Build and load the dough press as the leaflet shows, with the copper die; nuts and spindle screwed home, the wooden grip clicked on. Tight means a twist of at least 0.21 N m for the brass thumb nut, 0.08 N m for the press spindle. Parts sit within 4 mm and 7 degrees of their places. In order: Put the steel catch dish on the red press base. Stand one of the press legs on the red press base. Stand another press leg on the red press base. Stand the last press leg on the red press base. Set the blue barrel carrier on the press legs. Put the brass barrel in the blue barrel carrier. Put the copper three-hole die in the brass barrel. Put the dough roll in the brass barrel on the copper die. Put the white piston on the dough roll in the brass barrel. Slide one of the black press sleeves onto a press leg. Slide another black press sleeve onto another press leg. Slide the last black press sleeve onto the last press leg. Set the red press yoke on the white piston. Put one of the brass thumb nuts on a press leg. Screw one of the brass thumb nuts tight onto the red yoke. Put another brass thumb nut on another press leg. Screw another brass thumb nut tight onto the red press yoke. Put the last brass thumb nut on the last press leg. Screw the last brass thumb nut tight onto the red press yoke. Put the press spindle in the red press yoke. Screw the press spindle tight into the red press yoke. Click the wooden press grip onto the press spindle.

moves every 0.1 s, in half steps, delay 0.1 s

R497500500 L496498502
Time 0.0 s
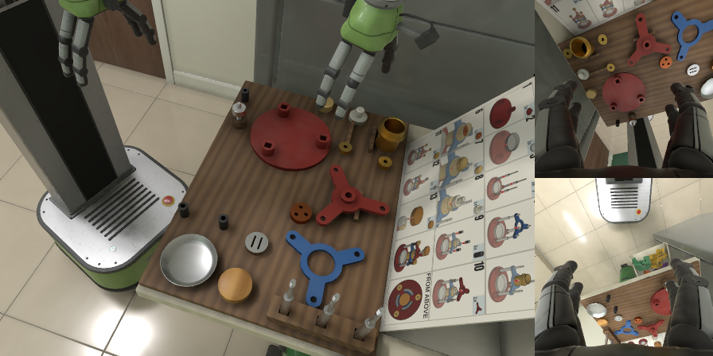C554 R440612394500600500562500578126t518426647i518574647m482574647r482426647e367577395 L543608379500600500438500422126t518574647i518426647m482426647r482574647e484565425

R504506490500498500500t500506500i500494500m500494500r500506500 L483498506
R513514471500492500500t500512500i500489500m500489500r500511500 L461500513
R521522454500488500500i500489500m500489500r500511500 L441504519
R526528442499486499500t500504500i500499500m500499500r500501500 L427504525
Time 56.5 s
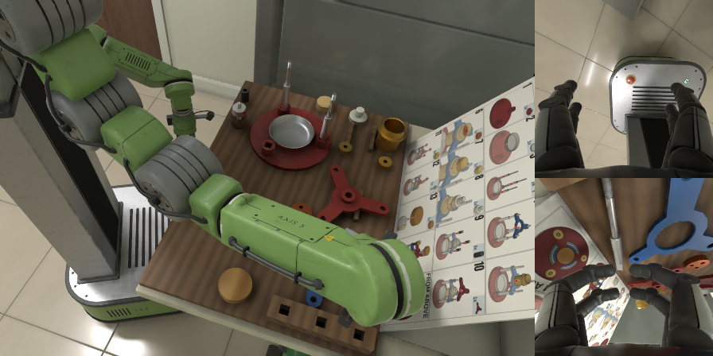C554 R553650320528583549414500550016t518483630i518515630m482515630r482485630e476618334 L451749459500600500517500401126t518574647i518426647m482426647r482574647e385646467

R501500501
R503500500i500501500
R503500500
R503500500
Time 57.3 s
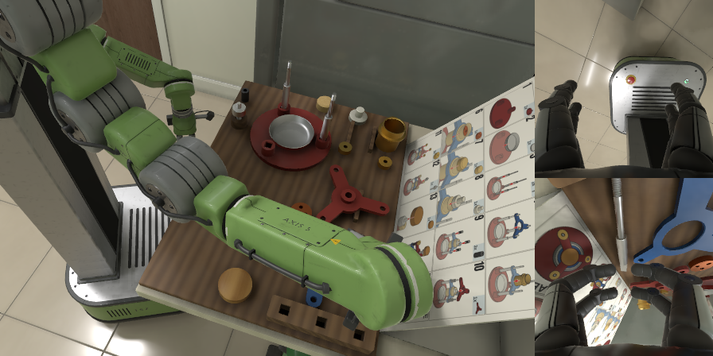C554 R555651319528583549414500550018t518483631i518517631m482517631r482483631e477617333 L451749459500600500517500401126t518574647i518426647m482426647r482574647e385646467

R499518501499498499500
R497536500499496499500
R497538500
R499528499
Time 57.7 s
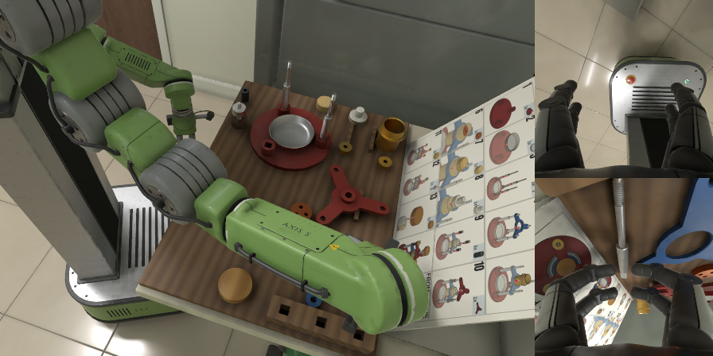C554 R555655319527583549413500549018t518483631i518517631m482517631r482483631e477619334 L451749459500600500517500401126t518574647i518426647m482426647r482574647e385646467

R499520501500500500500
R497514503
hold
hold
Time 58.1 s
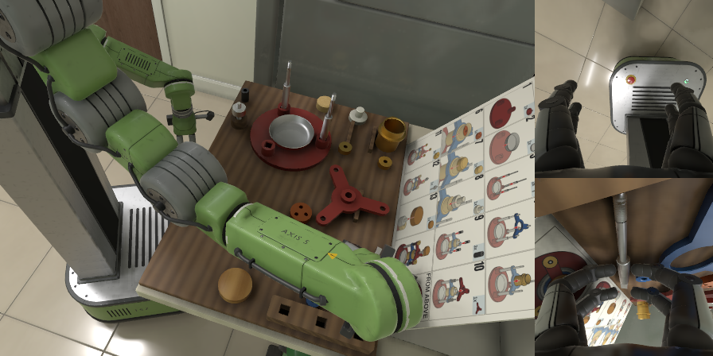C554 R555660319527583549413500549018t518483631i518517631m482517631r482483631e477621334 L451749459500600500517500401126t518574647i518426647m482426647r482574647e385646467

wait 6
R499498501
hold
hold
R497498500t500503500i500497500m500497500r500503500
Rt500505500i500495500m500495500r500505500
Rt500505500m500495500r500505500
R499498501t500504500i500498500m500495500r500504500
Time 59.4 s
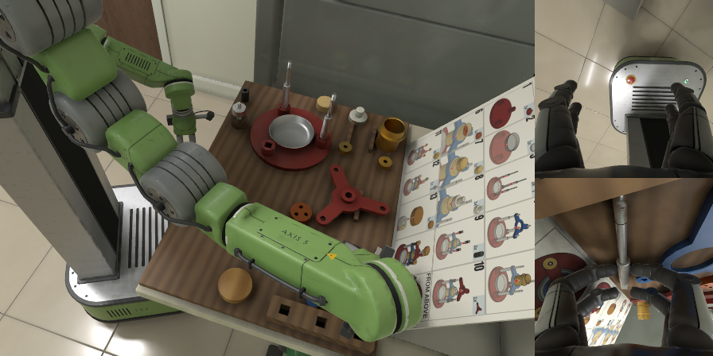C554 R555660319527583549413500549014t518485631i518515631m482515631r482485631e477621334 L451749459500600500517500401126t518574647i518426647m482426647r482574647e385646467

Rt500501498i500496498m500498498r500502498
Rt500503497i500492495m500495496r500505496
Rt500505495i500489493m500492494r500508494
Rt500504497i500492495m500495497r500505497
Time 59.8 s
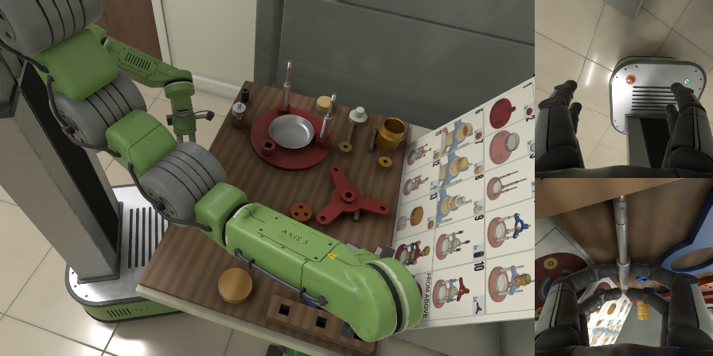C554 R555660319527583549413500549011t518487630i518514630m482510629r482490629e477621334 L451749459500600500517500401126t518574647i518426647m482426647r482574647e385646467

Rt500504498i500494498m500499500r500501500
Rt500503500i500496499m500502502r500499502
hold
Rt500503499i500495498
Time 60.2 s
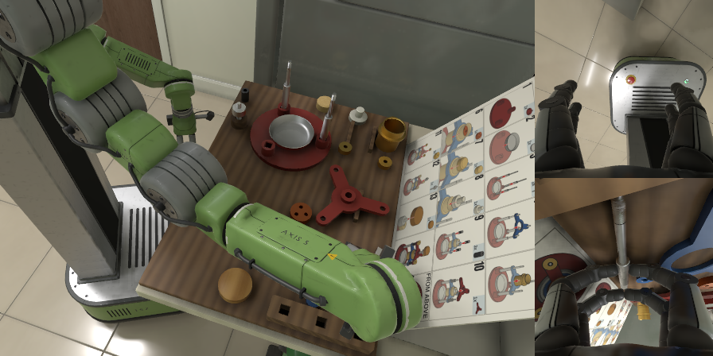C554 R555660319527583549413500549011t518487630i518513630m482507628r482493628e477621334 L451749459500600500517500401126t518574647i518426647m482426647r482574647e385646467

hold
hold
R499496501
R497492503
R497488503
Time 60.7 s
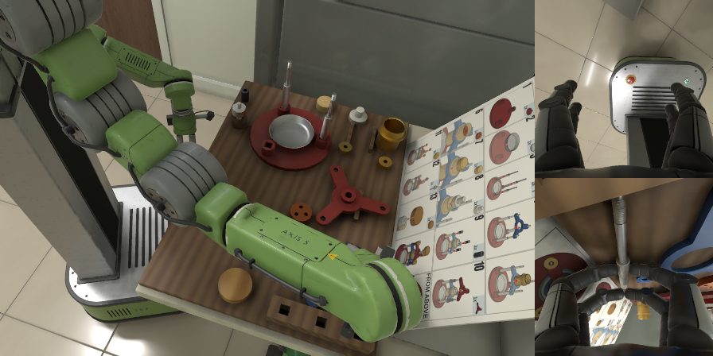C554 R555660319527583549413500549011t518487631i518513630m482508628r482492628e477621334 L451749459500600500517500401126t518574647i518426647m482426647r482574647e385646467

R499484501
R497482500
R497480500
Ri500494497m500499499r500501499
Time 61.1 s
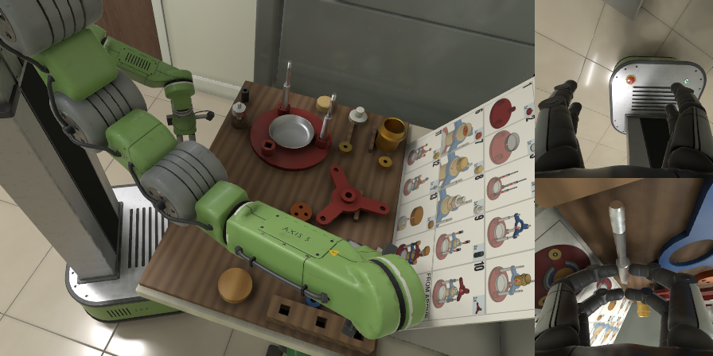C554 R555657319527583549413500549011t518487631i518513630m482508628r482492628e477620334 L451749459500600500517500401126t518574647i518426647m482426647r482574647e385646467

Rt500504498i500493497m500498499r500502499
Rt500505498i500492497m500495498r500505498
Rt500505498i500494498m500494498r500506498
Rt500496502i500507503m500507503r500493503
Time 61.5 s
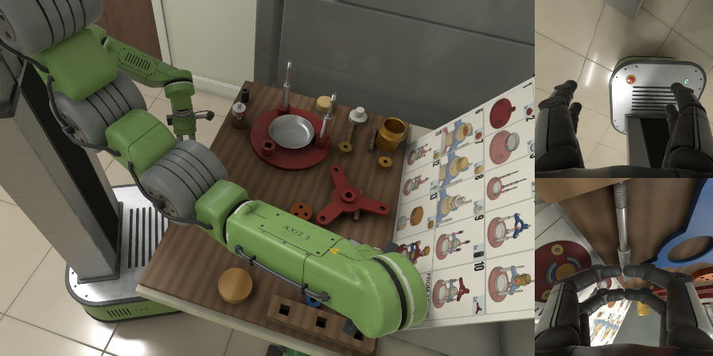C554 R555656319527583549413500549000t518491629i518506627m482507628r482494628e477619333 L451749459500600500517500401126t518574647i518426647m482426647r482574647e385646467

Rt500491503i500512504m500511503r500489503
Ri500511503m500510502
Rt500495500
hold
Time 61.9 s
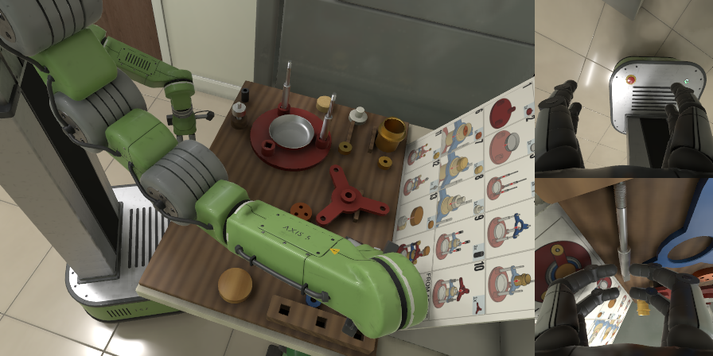C554 R555656319527583549413500549017t518483631i518516631m482516630r482484631e477619333 L451749459500600500517500401126t518574647i518426647m482426647r482574647e385646467

hold
hold
R496502496500498500500
R491506492500494500500
R491512492
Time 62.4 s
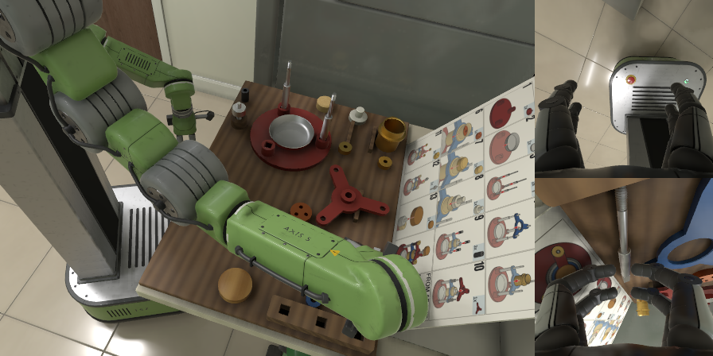C554 R555657318527583549412500548018t518483630i518517631m482517630r482483631e478619333 L451749459500600500517500401126t518574647i518426647m482426647r482574647e385646467

R496514496
R497514500
R497510503
R497504503
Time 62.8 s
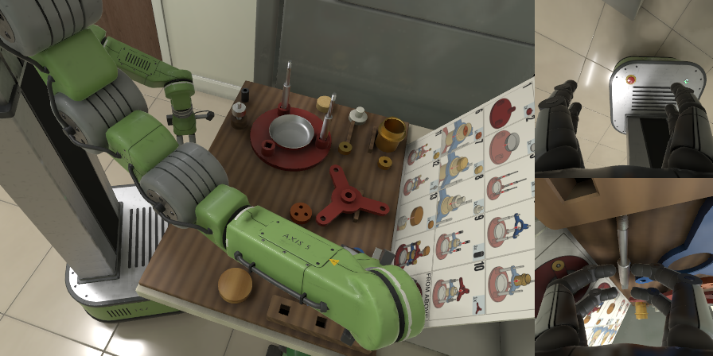C554 R554660317526583550411500546018t518483630i518517631m482517630r482483631e478619332 L451749459500600500517500401126t518574647i518426647m482426647r482574647e385646467

hold
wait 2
Rt500504500i500498500m500497500r500503499
Rt500506500i500495500m500495500r500505499
hold
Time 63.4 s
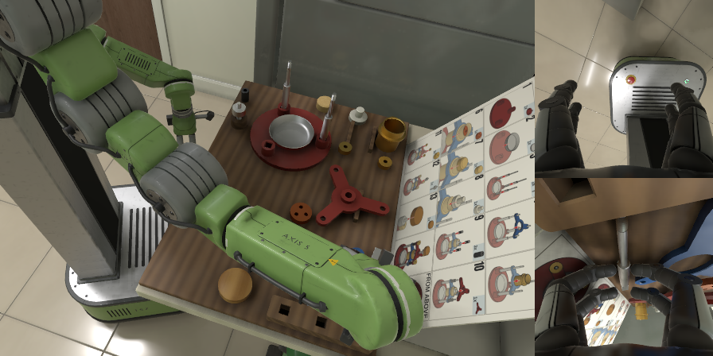C554 R554660317526583550411500546015t518485630i518516630m482516630r482484631e477620333 L451749459500600500517500401126t518574647i518426647m482426647r482574647e385646467

Rt500499500i500498500m500495500r500505500
Rt500500499i500497498m500498498r500502499
Rt500503497i500493496m500495496r500505497
Rt500507496i500491495m500493495r500507495
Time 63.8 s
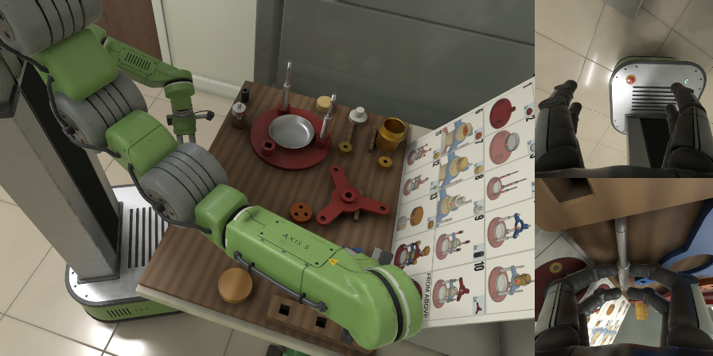C554 R554660317526583550411500546012t518486630i518514630m482511629r482489630e477620333 L451749459500600500517500401126t518574647i518426647m482426647r482574647e385646467

Rt500505498i500493497m500496498r500505497
Rt500504499i500495499m500500501r500501500
Rt500503500i500496499m500502502r500498502
hold
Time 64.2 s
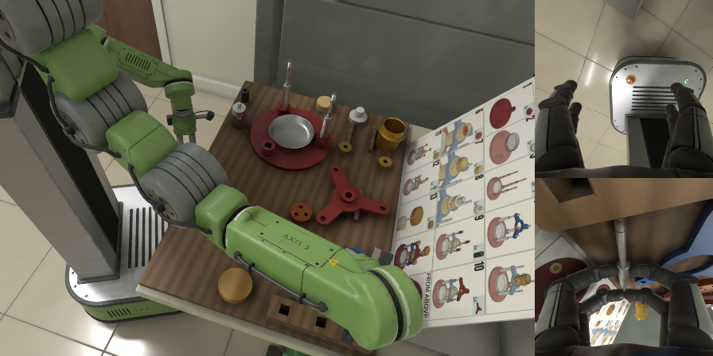C554 R554660317526583550411500546011t518487630i518513630m482507627r482493627e477620333 L451749459500600500517500401126t518574647i518426647m482426647r482574647e385646467

hold
R499496501
R500492503
R499490504
R499488504
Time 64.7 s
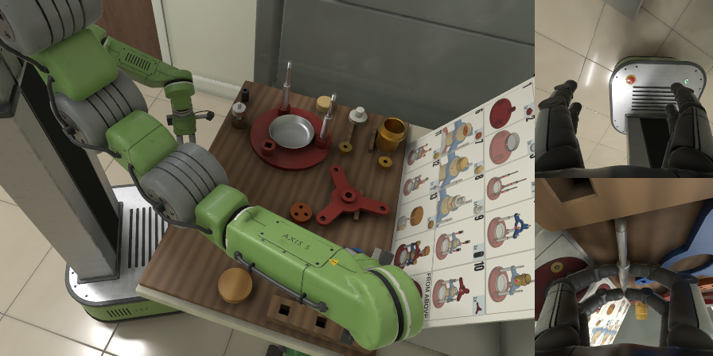C554 R554660317526583550411500546011t518487631i518514630m482508628r482491629e478620333 L451749459500600500517500401126t518574647i518426647m482426647r482574647e385646467

hold
hold
hold
R499490501
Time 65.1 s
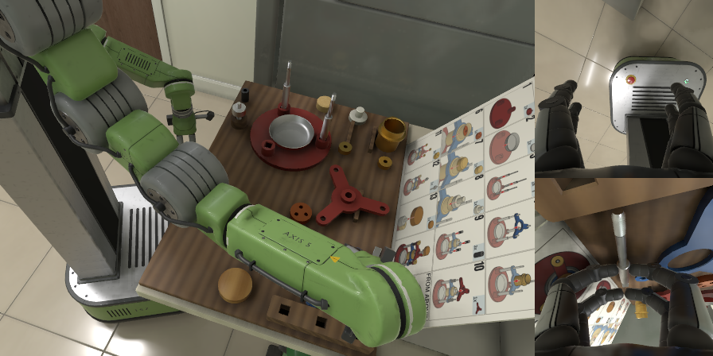C554 R554659318526583550411500546011t518487631i518514630m482508628r482491629e478619333 L451749459500600500517500401126t518574647i518426647m482426647r482574647e385646467

R497482503500498500500
R499478504
R499480507
Rt500504497i500494497m500499499r500501499
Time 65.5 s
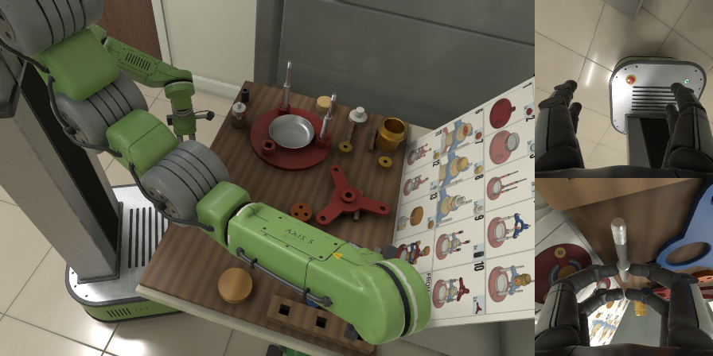C554 R555656318525583550411500546011t518487631i518514630m482508628r482491629e478618333 L451749459500600500517500401126t518574647i518426647m482426647r482574647e385646467

Ri500493497m500498499r500502499
Rt500505496i500492496m500497498r500503498
R497496500m500497498r500503498
R497496497t500506496i500490495m500496498r500504498
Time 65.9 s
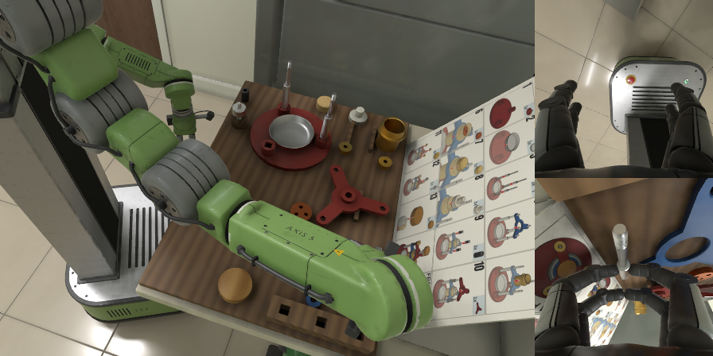C554 R555655319525583550411500546010t518488630i518513630m482507627r482493628e478618333 L451749459500600500517500401126t518574647i518426647m482426647r482574647e385646467

R490496485
R480498468t500508496i500489494m500495498r500505498
R477498463
R480500465
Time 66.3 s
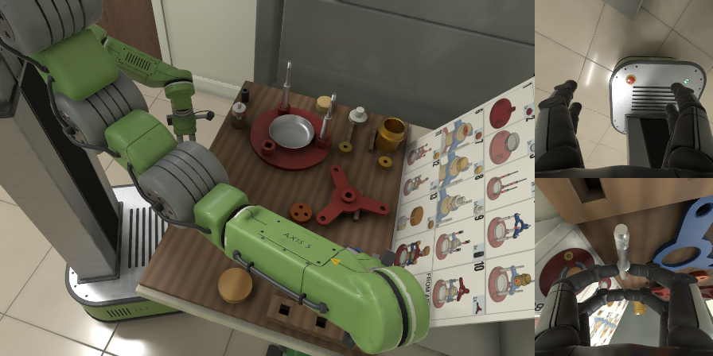C554 R552655314525583550411500546009t518488630i518513630m482506627r482494627e478617331 L451749459500600500517500401126t518574647i518426647m482426647r482574647e385646467

R486504476t500507497i500489495m500496499
R491504486t500506497i500490495m500497499r500503499
R494502497i500491496
R497498500499500499500t500505497m500498499r500502499
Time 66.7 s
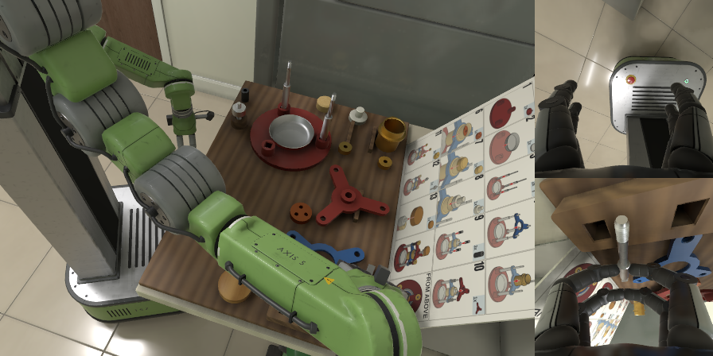C554 R550656310525583550411500546009t518488631i518513631m482506628r482494628e477616328 L451749459500600500517500401126t518574647i518426647m482426647r482574647e385646467

R499498501i500492497m500499500r500501500
Rt500504498i500493497
Rt500503499i500495498m500500501r500501500
R497498503t500501499i500498499m500500499r500500499
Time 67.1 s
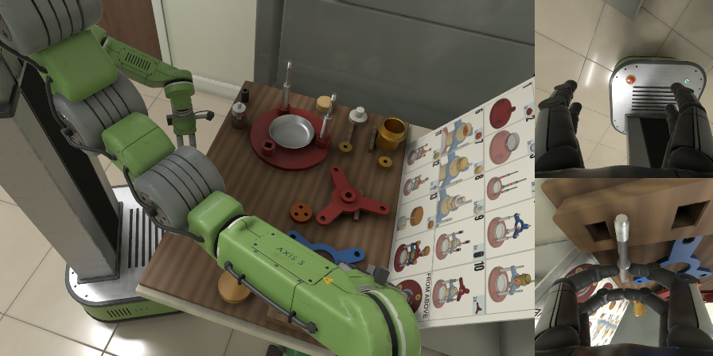C554 R550656309526583550411500546009t518488631i518513631m482507628r482493629e477616328 L451749459500600500517500401126t518574647i518426647m482426647r482574647e385646467

Rt500499500i500501500
Rm500501499r500499499
Rt500498500i500502500m500502500r500498500
Rt500498499i500503499m500503500r500497500
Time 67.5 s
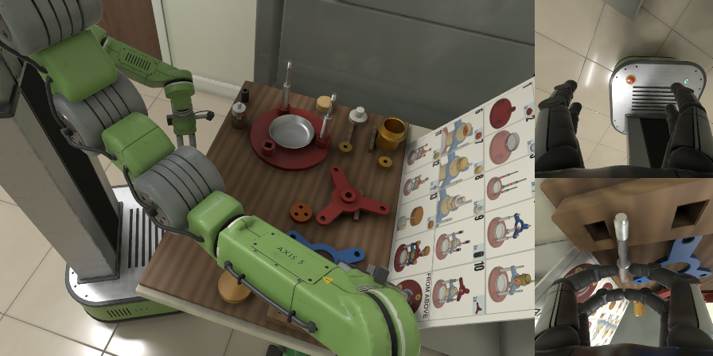C554 R550656310526583550411500546012t518486631i518515631m482507628r482492628e477616329 L451749459500600500517500401126t518574647i518426647m482426647r482574647e385646467

Rt500494500i500506500m500507501r500492501
Ri500505500m500509502r500491502
Rt500497500i500502500m500508502r500492502
hold
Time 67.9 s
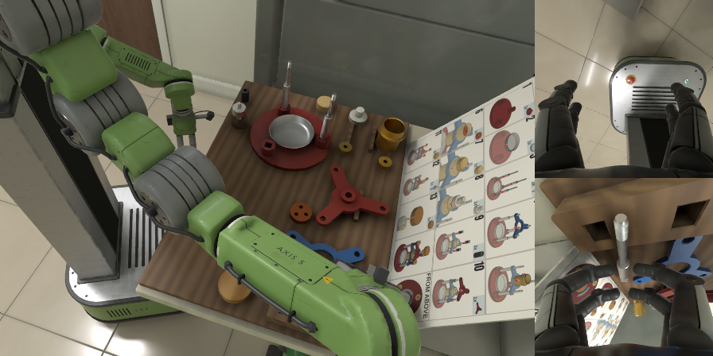C554 R550656310526583550411500546023t518481631i518520631m482515629r482485629e477616329 L451749459500600500517500401126t518574647i518426647m482426647r482574647e385646467

Rm500503501
hold
Rr500499501
R500502506
R503504511
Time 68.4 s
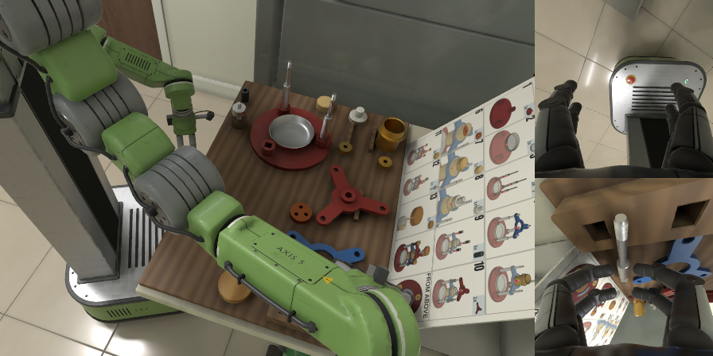C554 R550656310526583550411500546022t518481631i518519631m482518630r482481631e477617329 L451749459500600500517500401126t518574647i518426647m482426647r482574647e385646467

R505506515
R503506514
R500504508
hold
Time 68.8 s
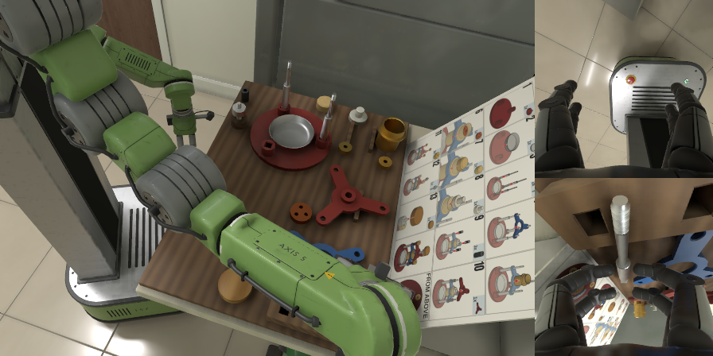C554 R551658312526583550411500545022t518481631i518519631m482518630r482481631e477618330 L451749459500600500517500401126t518574647i518426647m482426647r482574647e385646467

hold
Rt500503500i500497500m500498501r500503500
Rt500505500i500494500m500495501r500505500
Rt500505500m500495500r500505500
Rt500504500i500494500m500494500r500505500
Rt500498500i500494500m500494500r500505500
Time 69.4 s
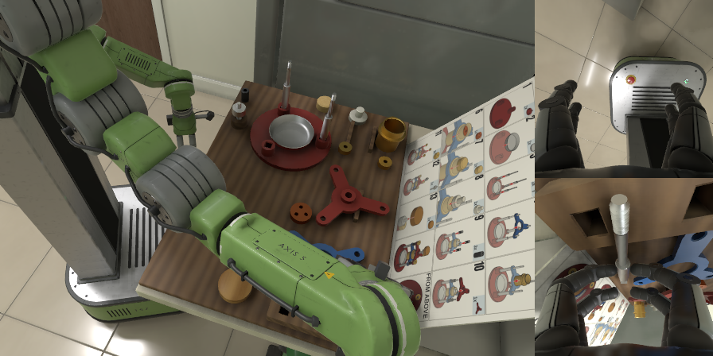C554 R551658312526583550411500546014t518485631i518515631m482515631r482485631e477618330 L451749459500600500517500401126t518574647i518426647m482426647r482574647e385646467

Ri500500499m500495500r500505500
Ri500500499m500494500r500505500
Rm500494500r500505500
Rr500505500
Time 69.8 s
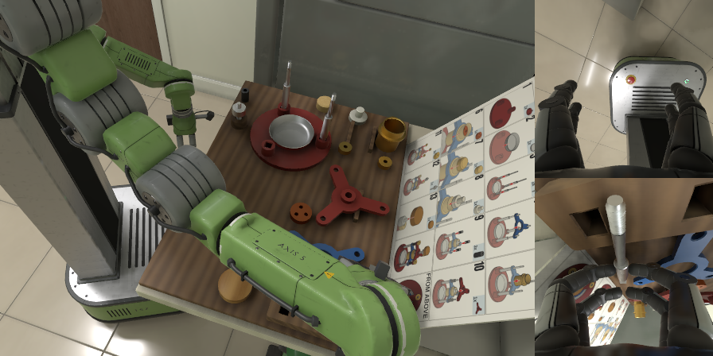C554 R551658312526583550411500546014t518483631i518513631m482509631r482490631e477618330 L451749459500600500517500401126t518574647i518426647m482426647r482574647e385646467

Rt500505498i500494497m500496497r500505497
Rt500509496i500488494m500491493r500509493
Rt500511495i500485492m500487490r500513490
Rm500488492r500512492
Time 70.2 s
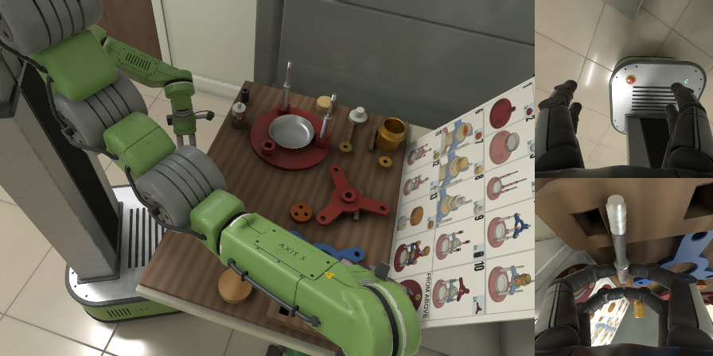C554 R551658312526583550411500546011t518485630i518512630m482506630r482494630e477618330 L451749459500600500517500401126t518574647i518426647m482426647r482574647e385646467

hold
Rt500509495
Ri500486492
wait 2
R499490501
R499482501
R499474501
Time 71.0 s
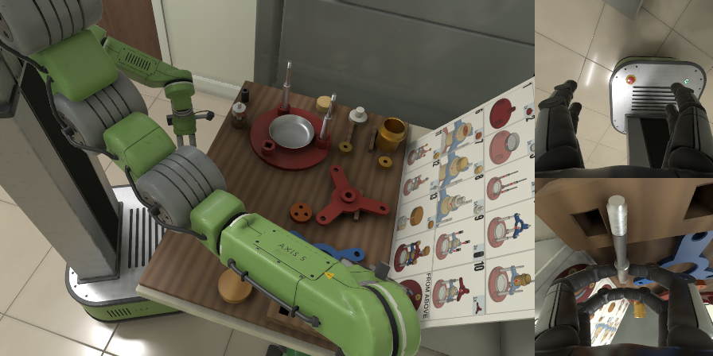C554 R551658312526583550411500546009t518486630i518512630m482505630r482494630e477618330 L451749459500600500517500401126t518574647i518426647m482426647r482574647e385646467

R497472503
R497478503
R496488502
hold
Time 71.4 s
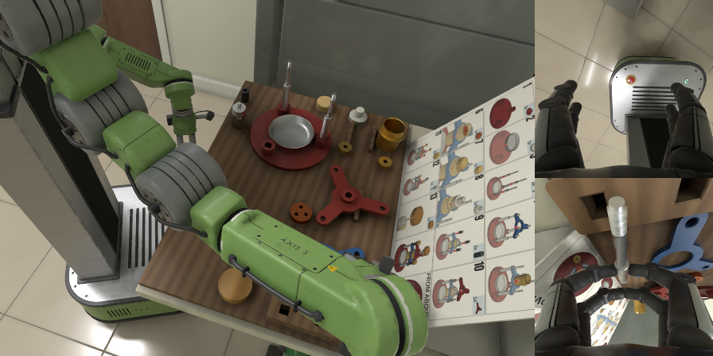C554 R552653312526583550411500546009t518486630i518512630m482505630r482494630e477616330 L451749459500600500517500401126t518574647i518426647m482426647r482574647e385646467

hold
hold
R499490501e500490500 L499494501e500494500
R499480501e500480500 L499482501e500482500
R497466503e500468500 L499470501e500468500
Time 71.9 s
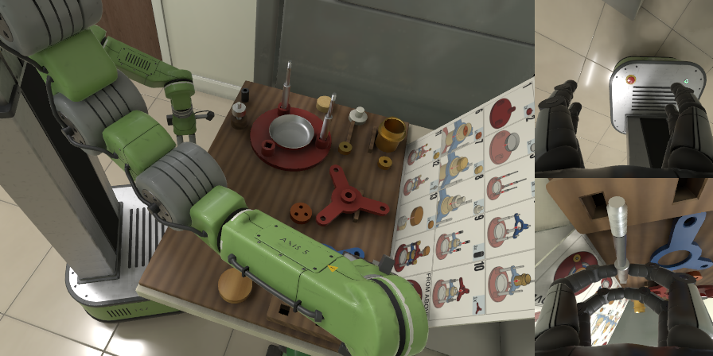C554 R551653312526583550411500546009t518486630i518512630m482505630r482494630e477615330 L451749459500600500517500401126t518574647i518426647m482426647r482574647e385646467

R496456502e500460500 L499458501e500460500
R497446500e500452500 L499448501e497454500
R499440501e501448499 L499444501e496452502
R499446501e500450500 L499448501e499452501
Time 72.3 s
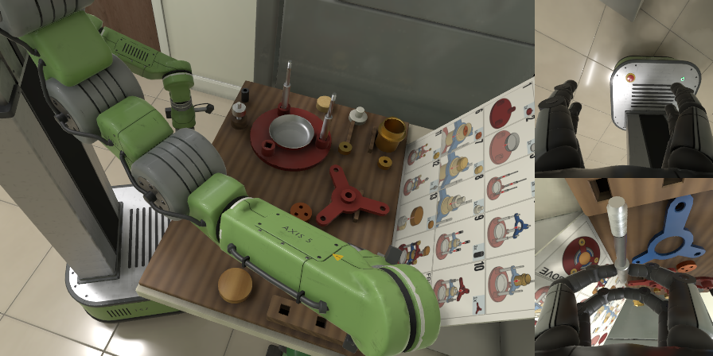C554 R551644312526583550411500546009t518486630i518512630m482505630r482494630e477607330 L451740459500600500517500401126t518574647i518426647m482426647r482574647e385638467

R497450503e500452500 L497452500e500454500
R497452503e500454500 L499454501e500454500
R496452502e500454500 L499456501e500454500
R496454502e500456500 L499456501e501456501
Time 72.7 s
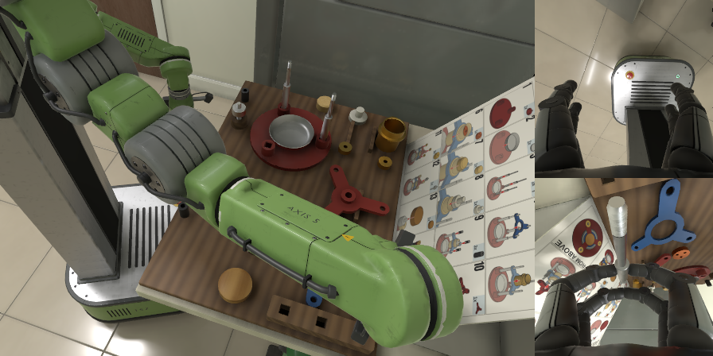C554 R552634312526583550411500546009t518486630i518512630m482505630r482494630e477597330 L451730459500600500517500401126t518574647i518426647m482426647r482574647e384628467

R497454500e500456500 L497456500e500456500
R499454501e500456500 L499456501e500456500
R497452503e500454500 L499456501e500456500
R497452503e500456500 L499456501e500456500
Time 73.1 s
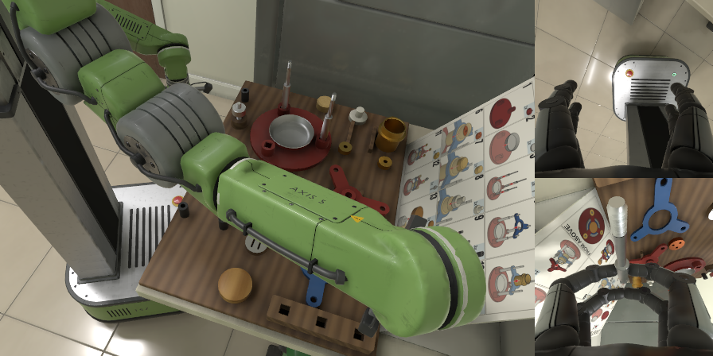C554 R552625312526583550411500546009t518486630i518512630m482505630r482494630e477588329 L451720459500600500517500401126t518574647i518426647m482426647r482574647e384619467

R497452503e500456500 L499456501e500456500
R499452501e500456500 L499456501e500456500
R496456502e500458500 L499458501e501456501
R496462502e499460501 L497466500e506458500
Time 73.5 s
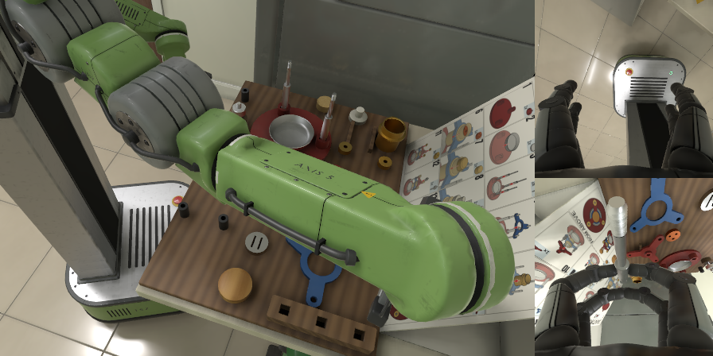C554 R552614312526583550411500546009t518486630i518512630m482505630r482494630e477576329 L451710459500600500517500401126t518574647i518426647m482426647r482574647e385608467

R496476502e499472501 L497478500e506470500
hold
hold
hold
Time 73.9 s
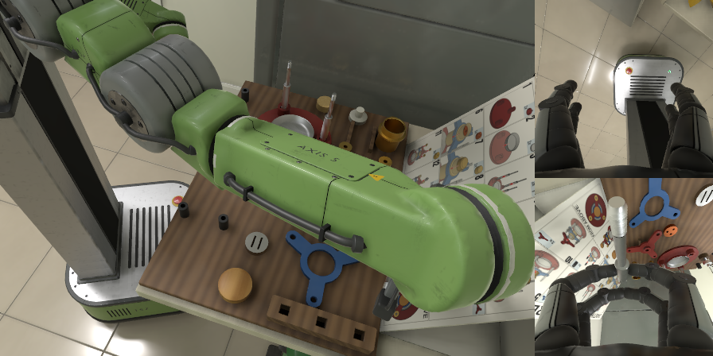C554 R551611312526583550411500545009t518486630i518512630m482505630r482494630e477573330 L451707459500600500517500401126t518574647i518426647m482426647r482574647e385604467

hold
R497496506497500500500
R492500526490492502500
R488506551482482505500
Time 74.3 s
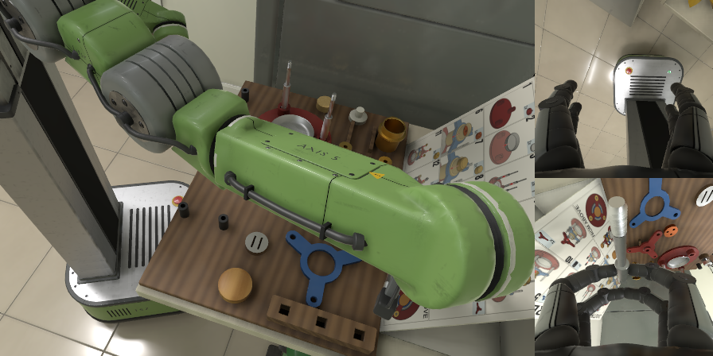C554 R551611313525584549411501545009t518486630i518512630m482505630r482494630e477573330 L451706459500600500517500401126t518574647i518426647m482426647r482574647e385604467

R483512583470468505500
R478516605461460507500
R474520616455454504500
R474522618455452502500
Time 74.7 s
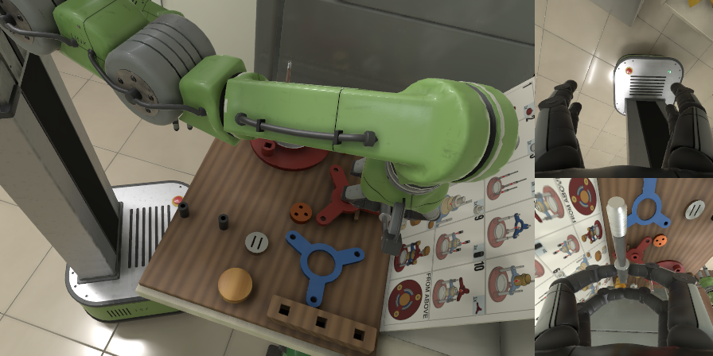C554 R548615330512594532403505523009t518486630i518512630m482505630r482494630e475575342 L451706459500600500517500401126t518574647i518426647m482426647r482574647e385604467

R474522616456450497500
R473522609459452497500
R478516586469462495500
R485512560477472495500
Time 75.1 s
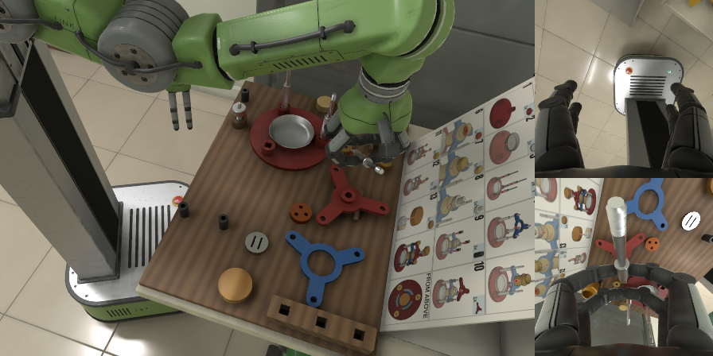C554 R543620352507600505401508487009t518486630i518512630m482505630r482494630e467579359 L451706459500600500517500401126t518574647i518426647m482426647r482574647e385604467

R491506530489484498500
hold
hold
R499498499
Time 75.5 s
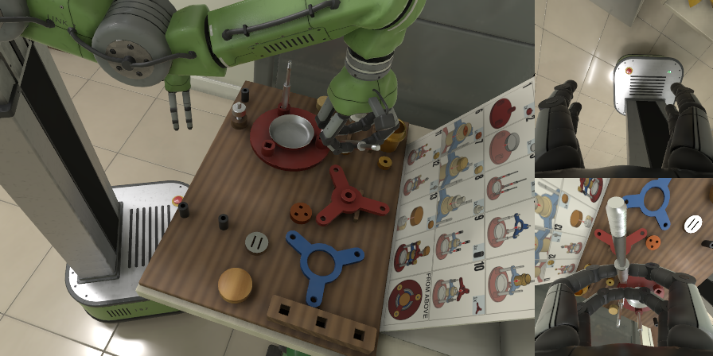C554 R542621357509600498403508477009t518486630i518512630m482505630r482494630e463581364 L451706459500600500517500401126t518574647i518426647m482426647r482574647e385604467

hold
L499500501
B496498496
B485492486
